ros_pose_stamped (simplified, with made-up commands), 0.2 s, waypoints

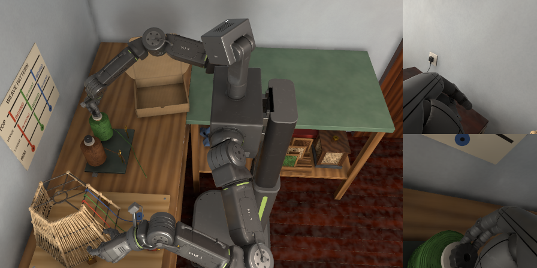R 649 -162 189, -17 14 -98, 77 -59 -22, 26, tips 13 20 104, 20 58 105, 5 58 105, -8 35 48, -18 34 44. L 414 489 426, 71 -41 -58, -53 -85 -4, 30, tips 12 -10 104, 12 -69 105, 6 -36 62, -9 -34 55, -18 -33 50. Base. Camera 104 819 1358, 5 -61 -79, -100 -7 0
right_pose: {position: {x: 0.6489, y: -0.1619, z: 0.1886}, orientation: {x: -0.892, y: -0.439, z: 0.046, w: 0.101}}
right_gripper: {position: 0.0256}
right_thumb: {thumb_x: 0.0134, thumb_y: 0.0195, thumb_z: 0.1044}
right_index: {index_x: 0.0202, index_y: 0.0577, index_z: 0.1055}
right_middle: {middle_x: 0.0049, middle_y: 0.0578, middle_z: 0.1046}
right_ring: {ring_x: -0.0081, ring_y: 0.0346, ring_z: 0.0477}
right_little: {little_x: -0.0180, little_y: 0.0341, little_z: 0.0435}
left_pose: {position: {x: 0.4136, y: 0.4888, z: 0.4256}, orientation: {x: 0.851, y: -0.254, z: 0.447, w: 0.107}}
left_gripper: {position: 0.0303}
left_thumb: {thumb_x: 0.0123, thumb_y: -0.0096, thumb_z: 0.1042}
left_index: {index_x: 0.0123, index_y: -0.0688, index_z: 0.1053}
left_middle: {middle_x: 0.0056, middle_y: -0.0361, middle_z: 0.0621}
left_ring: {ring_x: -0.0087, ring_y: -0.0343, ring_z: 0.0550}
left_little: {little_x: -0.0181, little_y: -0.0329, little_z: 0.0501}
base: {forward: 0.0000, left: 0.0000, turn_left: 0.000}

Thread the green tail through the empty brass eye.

right_pose: {position: {x: 0.6479, y: -0.1622, z: 0.1890}, orientation: {x: -0.983, y: -0.146, z: 0.015, w: 0.106}}
right_gripper: {position: 0.0109}
right_thumb: {thumb_x: 0.0149, thumb_y: 0.0422, thumb_z: 0.0973}
right_index: {index_x: 0.0180, index_y: 0.0440, index_z: 0.1015}
right_middle: {middle_x: 0.0046, middle_y: 0.0466, middle_z: 0.1006}
right_ring: {ring_x: -0.0081, ring_y: 0.0349, ring_z: 0.0471}
right_little: {little_x: -0.0178, little_y: 0.0343, little_z: 0.0434}
left_pose: {position: {x: 0.4133, y: 0.4887, z: 0.4261}, orientation: {x: 0.851, y: -0.255, z: 0.447, w: 0.107}}
left_thumb: {thumb_x: 0.0123, thumb_y: -0.0093, thumb_z: 0.1042}
left_index: {index_x: 0.0123, index_y: -0.0690, index_z: 0.1053}
left_middle: {middle_x: 0.0056, middle_y: -0.0363, middle_z: 0.0616}
left_little: {little_x: -0.0176, little_y: -0.0330, little_z: 0.0499}
base: {forward: -0.0001, left: 0.0001, turn_left: 0.000}
